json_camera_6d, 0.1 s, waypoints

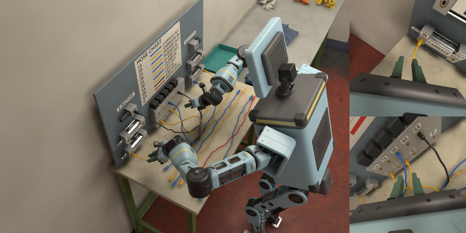R 79 -64 1867, -60 17 78, 74 -24 62, 22. L -127 217 1708, -72 39 57, 14 -73 67, 22. Base. Camera 1489, -6 -69 -72
{"right": {"position": [0.079, -0.064, 1.867], "rotation": [-0.299, -0.954, -0.018, 0.743, -0.245, 0.624], "gripper": 0.022}, "left": {"position": [-0.127, 0.217, 1.708], "rotation": [-0.679, -0.566, -0.468, 0.139, -0.725, 0.675], "gripper": 0.022}, "base": [0.000, 0.000, 0.000]}

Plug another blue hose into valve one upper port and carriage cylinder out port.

{"right": {"position": [0.131, -0.108, 1.911], "rotation": [-0.195, -0.981, 0.005, 0.866, -0.170, 0.471], "gripper": 0.021}, "left": {"position": [-0.114, 0.221, 1.703], "rotation": [-0.683, -0.470, -0.560, -0.074, -0.718, 0.693], "gripper": 0.021}, "base": [-0.001, 0.000, 0.000]}
